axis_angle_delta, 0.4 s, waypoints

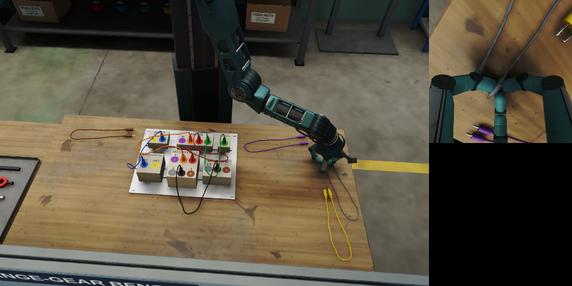R 306 375 843, 0 2 -100, 3 -100 -2, 13, tips 0 -17 136, 11 6 136, -13 7 136. Base. Camera 962 -138 1866, -63 11 -77, 17 99 0

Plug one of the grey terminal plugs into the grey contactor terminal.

position: -0.1 -0.2 -0.4; rotation: -0.93 0.09 0.36 1.5; gripper: 0.0; thumb: 0.0 0.4 -0.2; index: -0.6 -0.4 -0.5; middle: 0.5 -0.3 -0.4
base: 0.0 0.0 0.0
